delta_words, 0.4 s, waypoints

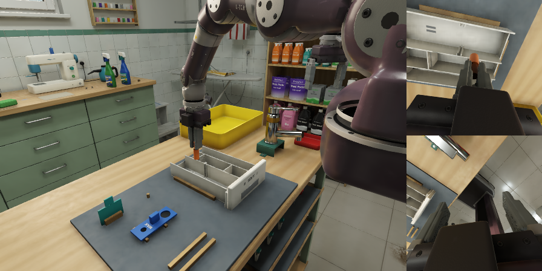R 391 166 772, -1 100 1, 99 1 15, 94. L -34 339 706, 0 100 -1, -75 0 66, 11. Base. Camera 473, -1 40 92, 100 3 0

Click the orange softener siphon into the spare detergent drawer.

R right 0 L right 29 down 10 away 23 tipaway 0 close 11 B500500500
